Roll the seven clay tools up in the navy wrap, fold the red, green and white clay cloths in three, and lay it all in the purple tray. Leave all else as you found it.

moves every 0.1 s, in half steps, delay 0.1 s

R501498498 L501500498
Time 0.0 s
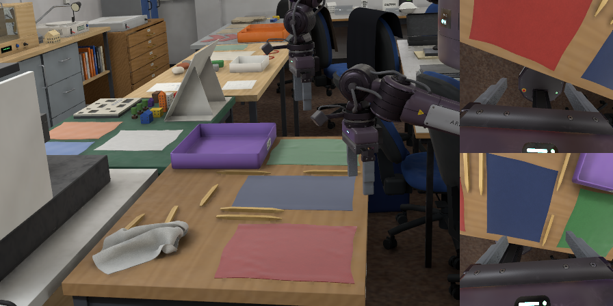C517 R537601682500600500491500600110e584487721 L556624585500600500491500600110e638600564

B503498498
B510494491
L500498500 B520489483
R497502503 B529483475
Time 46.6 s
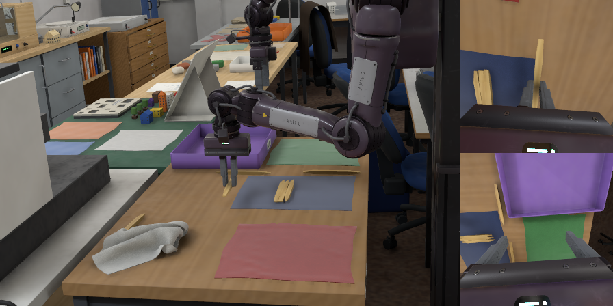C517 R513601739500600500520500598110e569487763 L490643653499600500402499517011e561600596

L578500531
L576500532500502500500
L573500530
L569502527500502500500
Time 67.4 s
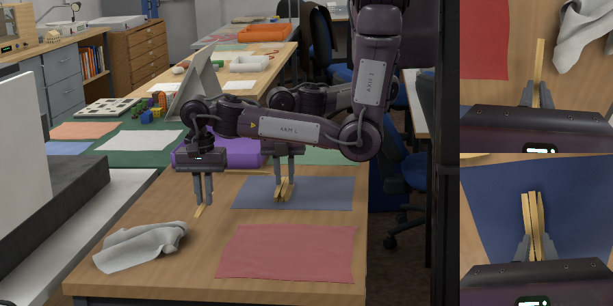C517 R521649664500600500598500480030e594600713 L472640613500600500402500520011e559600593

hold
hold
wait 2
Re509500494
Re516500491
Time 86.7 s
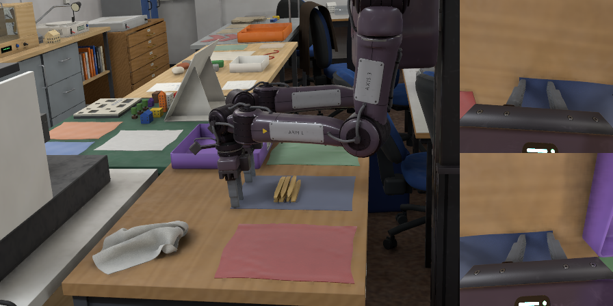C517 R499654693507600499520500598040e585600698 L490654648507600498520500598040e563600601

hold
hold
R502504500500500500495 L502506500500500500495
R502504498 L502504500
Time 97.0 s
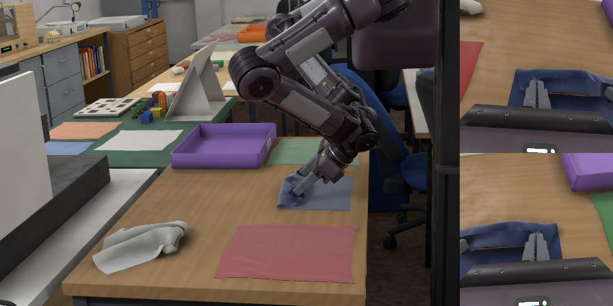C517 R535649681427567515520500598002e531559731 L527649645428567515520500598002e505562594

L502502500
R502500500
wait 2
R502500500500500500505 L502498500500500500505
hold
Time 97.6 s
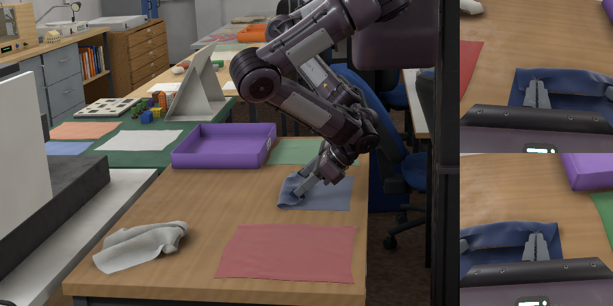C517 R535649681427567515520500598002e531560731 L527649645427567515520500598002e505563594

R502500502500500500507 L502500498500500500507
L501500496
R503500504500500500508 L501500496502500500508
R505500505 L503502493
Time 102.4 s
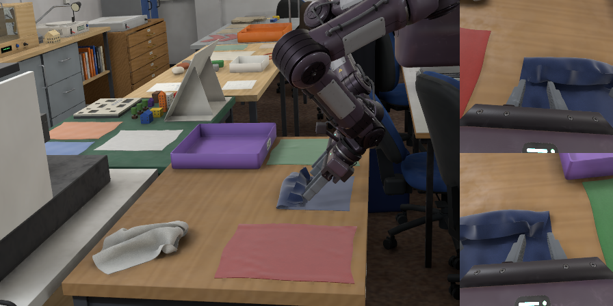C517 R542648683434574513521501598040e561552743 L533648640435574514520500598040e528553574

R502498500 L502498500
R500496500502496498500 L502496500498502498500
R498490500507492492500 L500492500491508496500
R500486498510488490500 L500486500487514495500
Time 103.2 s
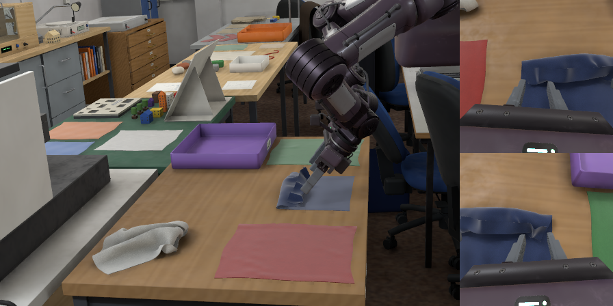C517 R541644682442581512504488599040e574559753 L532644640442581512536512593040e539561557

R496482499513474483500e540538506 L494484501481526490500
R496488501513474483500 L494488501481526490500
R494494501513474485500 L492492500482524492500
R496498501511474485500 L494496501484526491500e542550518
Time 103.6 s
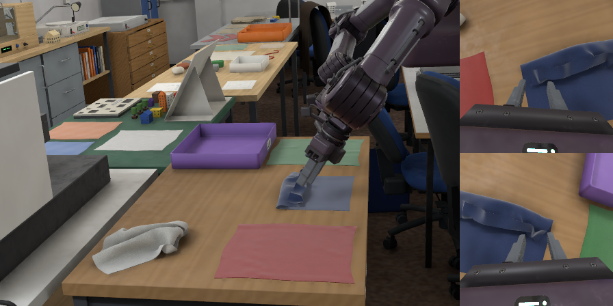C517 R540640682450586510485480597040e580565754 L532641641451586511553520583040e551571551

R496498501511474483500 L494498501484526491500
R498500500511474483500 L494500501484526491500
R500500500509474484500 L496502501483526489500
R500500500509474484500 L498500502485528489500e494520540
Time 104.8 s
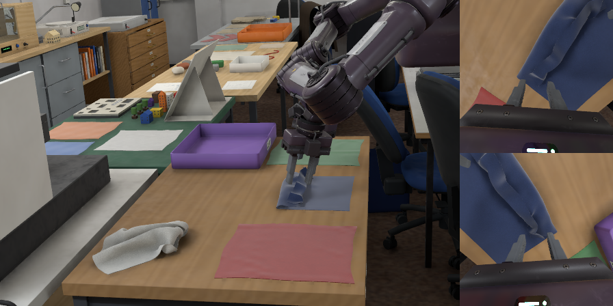C517 R538641683480598504422482560040e566552749 L528641641480598504595518524040e539567565

R498500500501470485500 L498500500493530487500e472468514
R498498500501470485500 L496498503493530487500e474468514
R500498500501470485500e484480493 L496498503493530487500e477468515
R500500498499470486500e480470490 L498500502496528489500e477466515
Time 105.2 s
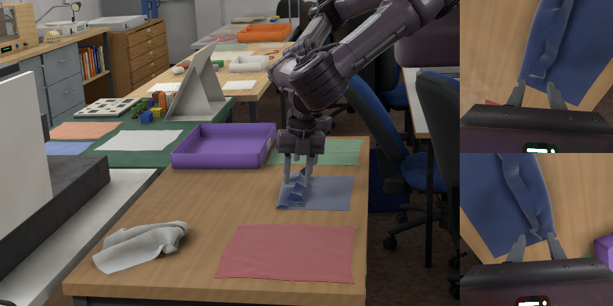C517 R537641683491600502409491540040e563549748 L527641642491600502600509500040e533560568

R498500500498474488500 L498500500496526489500e478468513
R500498500498478490500 L498498500498522490500e480470512
R502498500499486494500 L500498500499514494500e486476509
R500498500500492498500 L502498500499508496500
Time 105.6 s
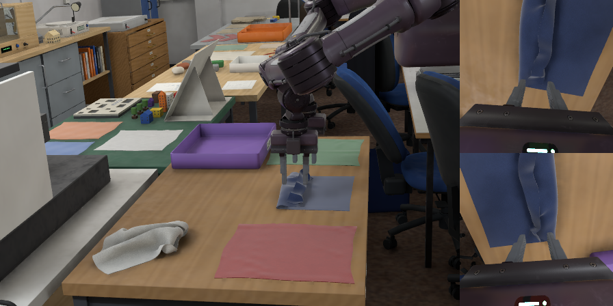C517 R536641683499600500403499522040e561546747 L526641642499600501598501482040e529554571

Le495490505
hold
hold
R503506504500500500512
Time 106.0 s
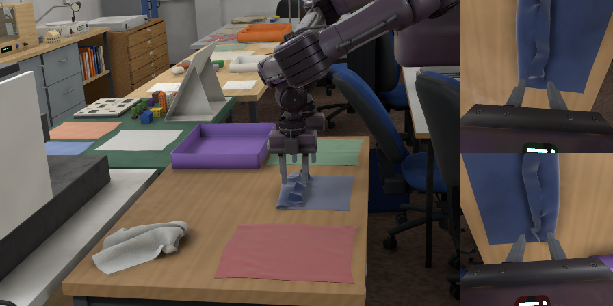C517 R536641683500600500402500520040e561546747 L526641642500600500598500480040e528553571

R506512507
R506522509
R504530507500500500506
R503530505
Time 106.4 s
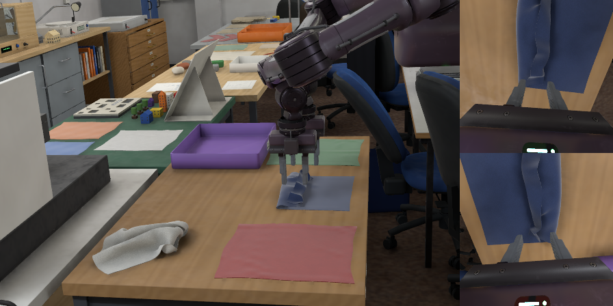C517 R537645684500600500402500520052e563548747 L526641642500600500598500480040e528553571

R504524501500500500490
R504514499
R505504497500500500483e495498495
R508498498
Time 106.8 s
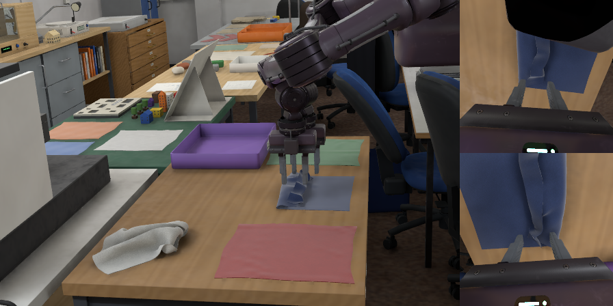C517 R537650685500600500402500520036e563549747 L526641642500600500598500480040e528553571

R508498498500500500492
hold
R506498499500500500493
R508498498
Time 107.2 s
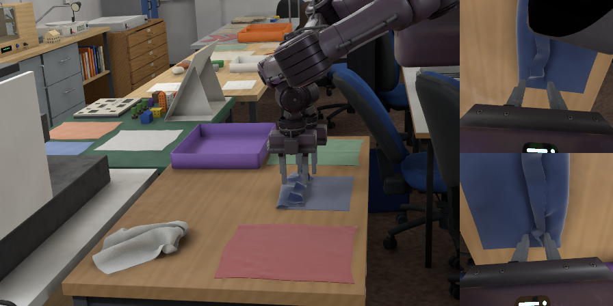C517 R538650684500600500402500520027e563549747 L526641642500600500598500480040e528553571

R508498498500500500492
R506498499
R506498499500500500495
R506498499
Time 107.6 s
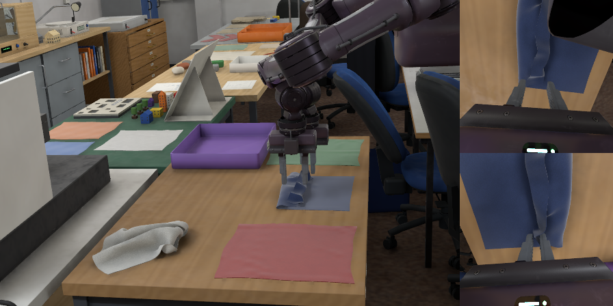C517 R539649684500600500402500520012e563549747 L526641642500600500598500480040e528553571

R506500499
hold
R504498499
R502498500500500502495
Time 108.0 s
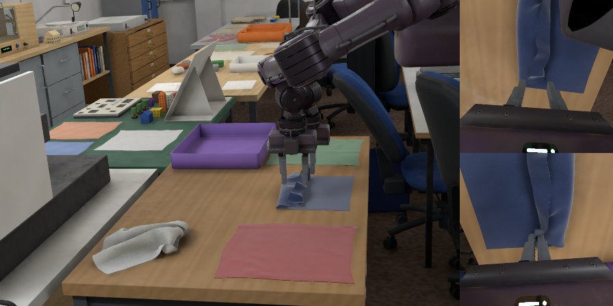C517 R540649684500600500402501520004e563549747 L526641642500600500598500480040e528553571

R502498500
hold
hold
hold
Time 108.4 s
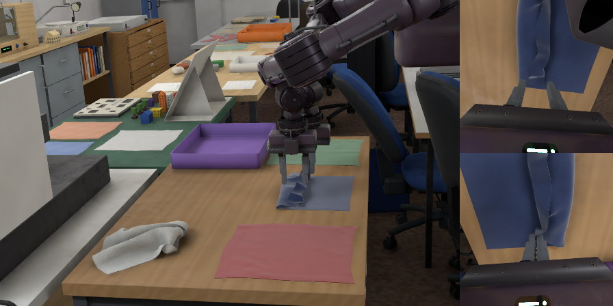C517 R540649684500600500402500520002e563549747 L526641642500600500598500480040e528553571

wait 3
L502504500500500500512e497496505
L500512500e495494507
L500522500e494492509
R502498500 L502530500500500502500e498500509
R502494500 L502532500
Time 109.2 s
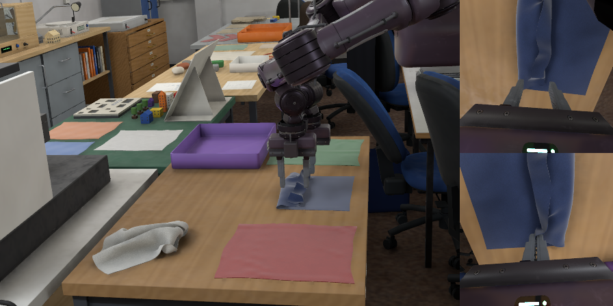C517 R540649684500600500402500520002e563549747 L526644642500600500598500480052e528551572

R500490500 L502530498
R500488502 L502518500
R502490502 L502510500
R502492500
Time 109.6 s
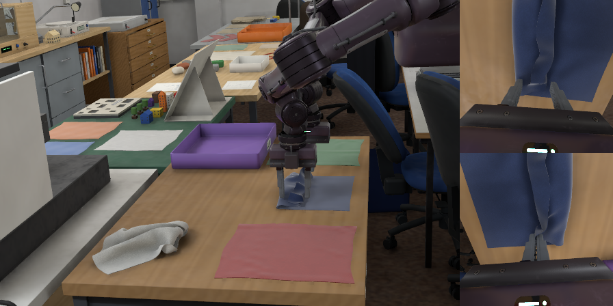C517 R540647684500600500402500520002e563548748 L526651642500600500598500480052e528554573

hold
hold
hold
hold
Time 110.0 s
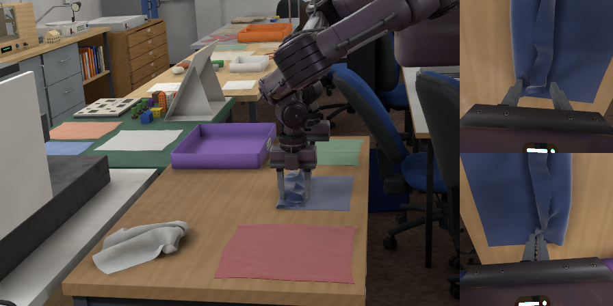C517 R540647684500600500402500520002e563548748 L526651642500600500598501480052e528554573

hold
hold
hold
hold
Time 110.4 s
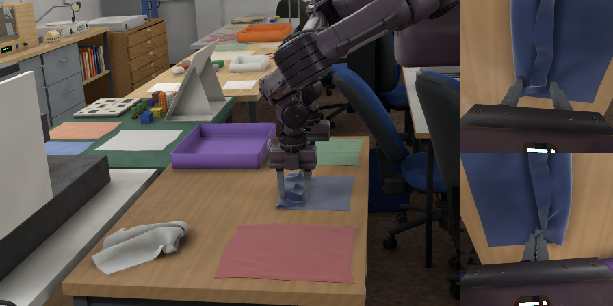C517 R540647684500600500402500520002e563548748 L526651642500600500598501480052e528554573

hold
hold
hold
hold
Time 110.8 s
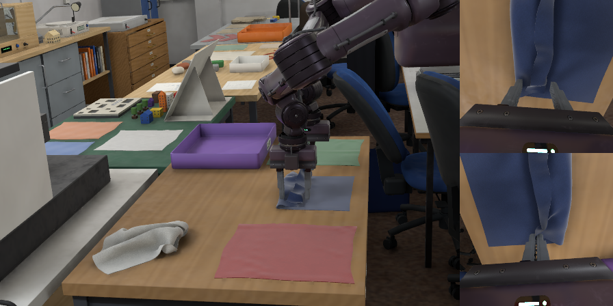C517 R540647684500600500402500520002e563548748 L526651642500600500598501480052e528554573

hold
hold
hold
hold
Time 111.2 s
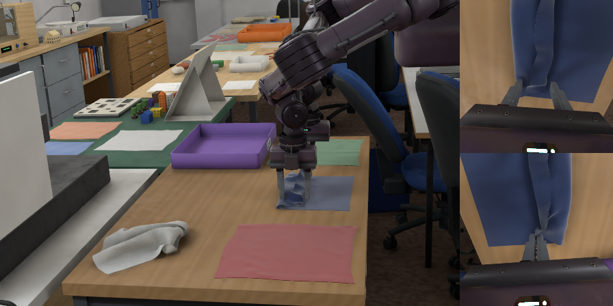C517 R540647684500600500402500520002e563548748 L526651642500600500598501480052e528554573

L502500500500500500503
L504500499
L506498499500500500494
L508498498
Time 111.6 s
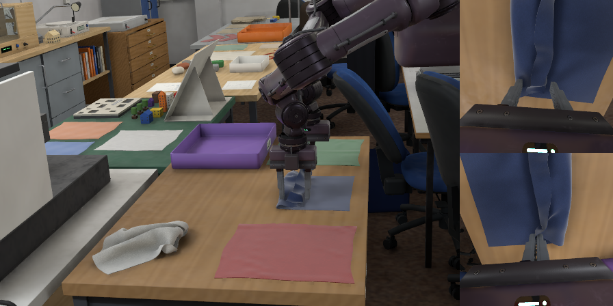C517 R540647684500600500402500520002e563548748 L526651642500600500598500480055e528554573

L510500498500500500486
L512500498
L510498498500500500490
L509496496
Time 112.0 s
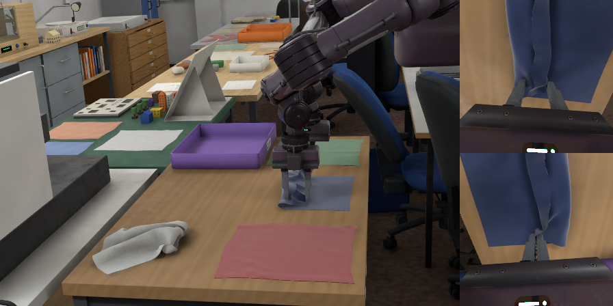C517 R540647684500600500402500520002e563548748 L528651642500600500598500480037e529554573

L507494496500500500496
L508492498
L506492499500500500497
L506492499
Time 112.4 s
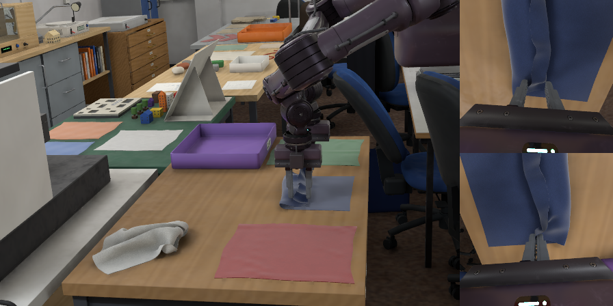C517 R540647684500600500402500520002e563548748 L529650641500600500598500480030e529554572

L506492499500500500495
L506492499
L506492499500500500495
L506494499
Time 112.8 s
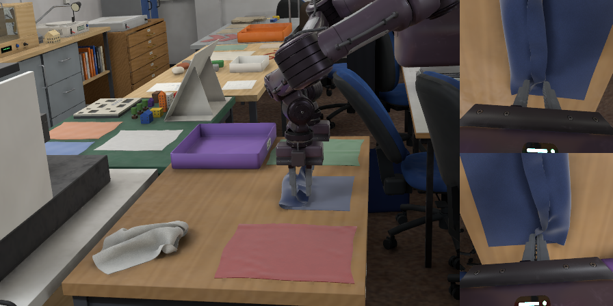C517 R540647684500600500402500520002e563548748 L530649641500600500598500480025e529554572

L506496499500500500494
hold
L504498499500500500495
L504498499
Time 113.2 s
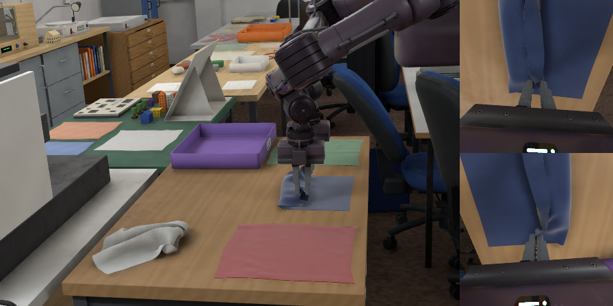C517 R540647684500600500402500520002e563548748 L531648641500600500598500480008e529553571

L506496499500500500497
hold
R502498500 L504498499500500500505
L504498499
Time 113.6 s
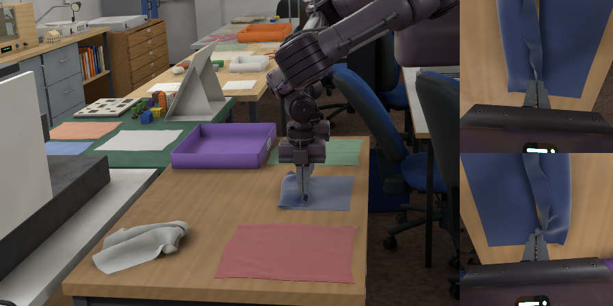C517 R540647684500600500402500520002e563548748 L531647641500600500598500480002e529553571

hold
hold
L502498500500500500495
hold
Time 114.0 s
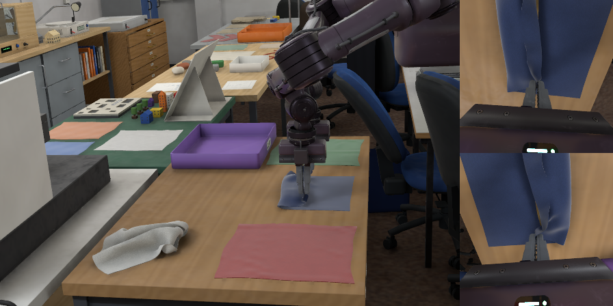C517 R540647684500600500402500520002e563548748 L532647641500600500598500480004e529553571

hold
hold
hold
hold
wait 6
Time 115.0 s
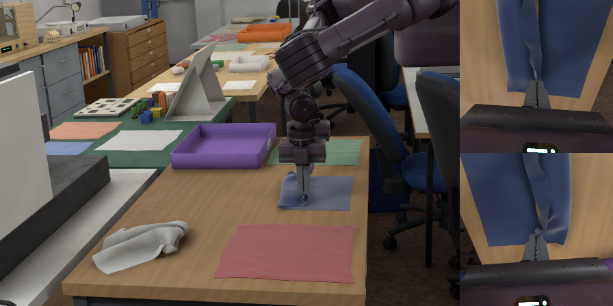C517 R540647684500600500402500520002e563548748 L532647641500600500598500480002e529553571

hold
R500498500 L500498500
R500494500 L500494500
R496488501 L496488499
R493482504 L491482498
R489478506 L487476499e488472502
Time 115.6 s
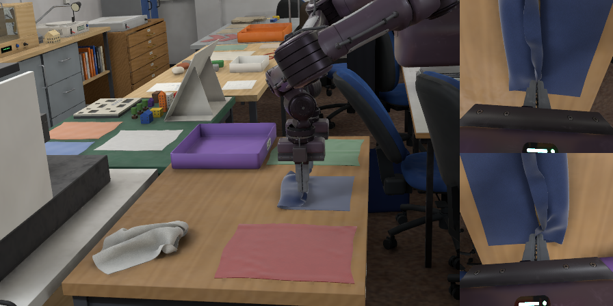C517 R539645684500600500402500520002e563547748 L530645641500600500598500480002e528552571

R487474507 L485472499e485462505
R485472507 L484470499e488468502
R486472509 L483472497e490470502
R484474510 L481472498e489464504
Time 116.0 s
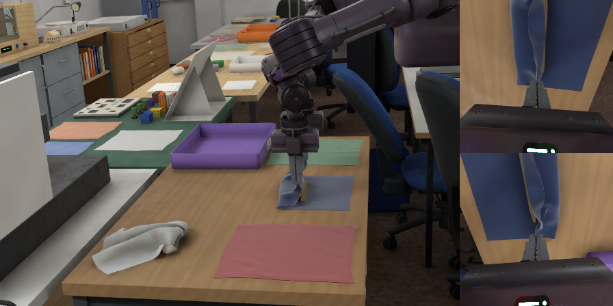C517 R535639686500600500402500520002e563544749 L526639640500600500598500480002e526545571

R481474508e489472496 L482474500e491468504
R485478507e487468495 L484478499e495476503
R487482505e491476496 L487482499e495478503
R493488504e493486497 L492488500e495478507
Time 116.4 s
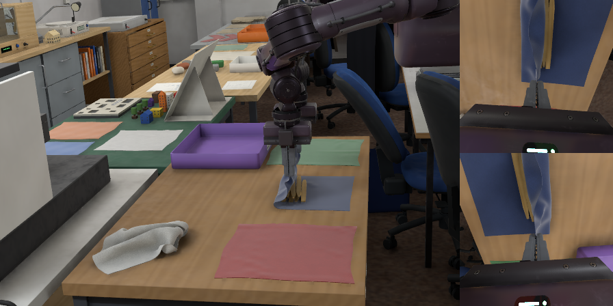C517 R532635688500600500402500520002e561539749 L523635640500600500598500480002e524540571

L498494500e495484507
L500496500
R502498500
hold
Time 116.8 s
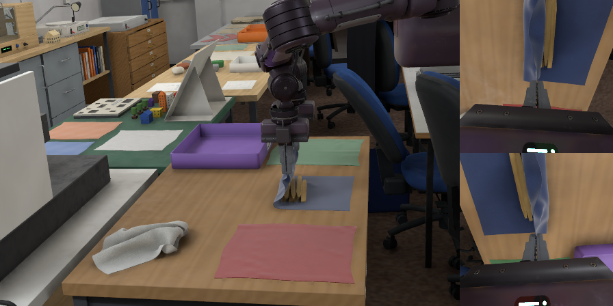C517 R531633688500600500402500520002e561537749 L522633640500600500598500480002e524536572

hold
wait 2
L504500499501500504500
R504500499501500504500 L504500499501500506500
R508500500502500512500 L507498496502500512500
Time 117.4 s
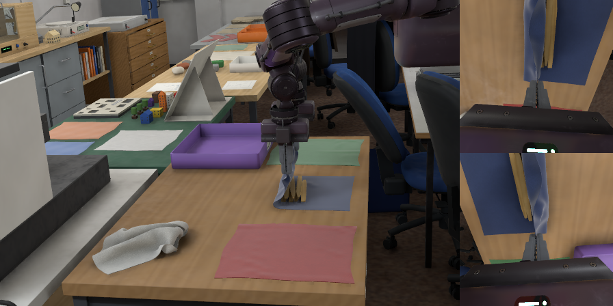C517 R530633688499600500402499520002e561537750 L522634640499600501598502480002e524536572

R511500502504500522500 L509498496504500520500
R515500501506500527500 L511500496506500527500
R516500499507502531500 L513502493507500533500
R514502499509500533500 L515502493507500535500
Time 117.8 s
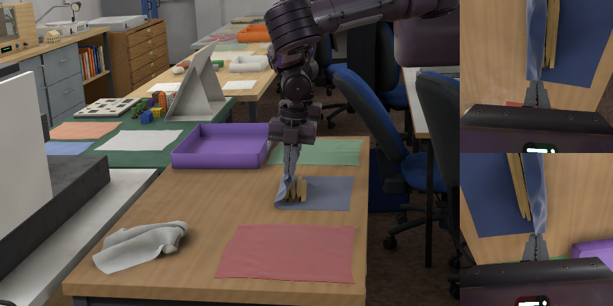C517 R532634688486599503403485520002e563538752 L523634640485599503597515480002e524537570

R514504497507500535500 L515504495507500535500
R516506497507500535500 L516506497507500535500
R518508498507500533500 L518508496507500533500e500522518
R518510496507500533500 L518510496507500533500
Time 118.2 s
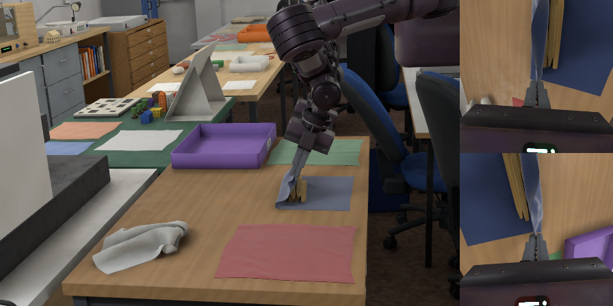C517 R535635688461592508410460519002e564541752 L526635638460591509589541482002e525541570

R516510497507500535500e490524480 L518512496507500533500
R518512496507500533500e484520473 L518512496507500533500
R518514496507500533500 L517514494507500533500
R518516496507500533500 L520516496507500533500
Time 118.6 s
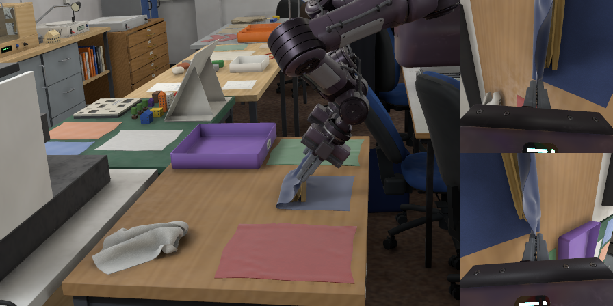C517 R539638687439578512423438516002e562547748 L530638638439578513576563484002e526549575

R517516494507500531500 L518516496507500531500
R515514495505500525500 L518516496506500527500
R514512497504500522500 L514512499504500522500
R510508498503500514500 L510508500503500514500
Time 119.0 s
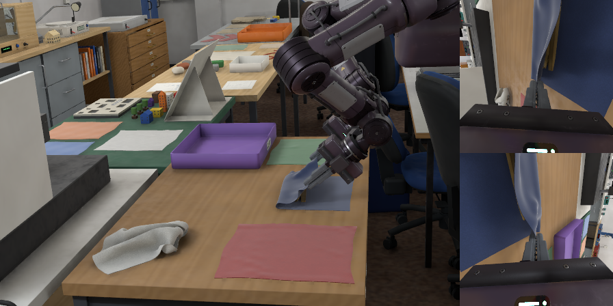C517 R542641687423562516439422513002e559554738 L533642637423561516560579488002e529558581

R506504499501500506500 L506504499502500508500
hold
hold
hold
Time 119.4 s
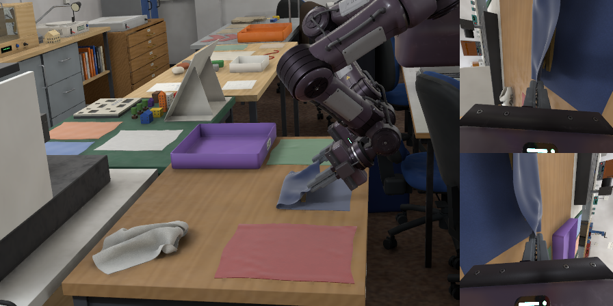C517 R543643686419557517445418512002e559557735 L534643637418555517554583489002e530562584

hold
R502500500500500502500
R500500500 L500500500
R498502500 L496502501
R494502501502500502500 L494502501500500502500
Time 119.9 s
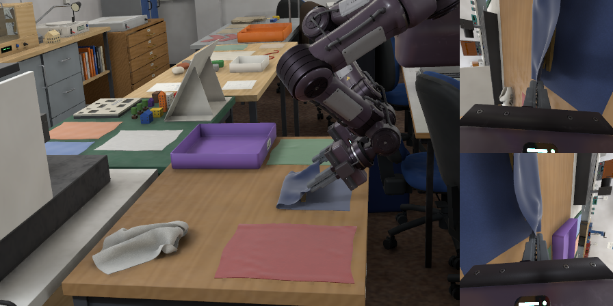C517 R543643687419556517445417512002e558557735 L534643637419555517554583489002e530561584

R492504502503500504500 L492504502
R490506502501500504500 L492506502500500502500
R490506502 L490506502
R490506502501500504500 L490506502500500502500
